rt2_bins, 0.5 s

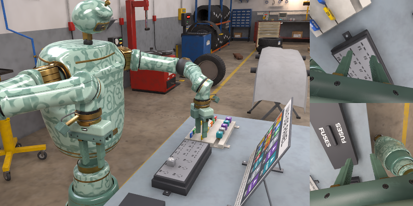R 355 -383 222, -1 0 -100, -100 -7 1, 40. L 500 147 109, 1 0 -100, 75 -66 1, 40. Base. Camera 819 -911 618, -43 84 -32, 90 45 -3

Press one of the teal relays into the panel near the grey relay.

0 128 128 128 128 128 128 163 145 194 125 127 128 200 162 128 128 128
